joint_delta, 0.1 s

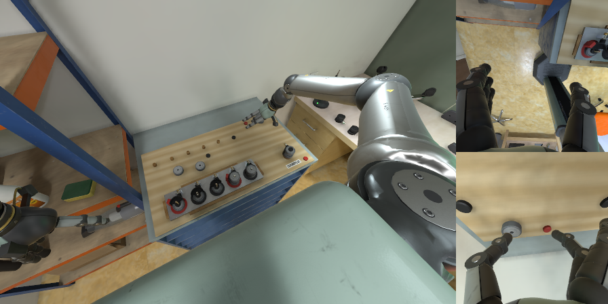R joints 84 62 -108 73 -43 3 12, 649 -495 932, 41 8 -91, -3 100 7, 66, tips 0 -43 145, 23 102 129, 0 41 147, -23 101 130. L joints 138 68 -129 142 -81 15 -111, 347 312 1105, 0 0 -100, 0 -100 0, 126, tips 0 76 145, 23 -74 147, 0 -74 147, -23 -74 147. Torso joints 834. Base. Camera 120 -33 1551, 52 -25 -81, -43 -90 0

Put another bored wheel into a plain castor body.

R482449498366517566454501t500500500i500500500r500502498 B500500500
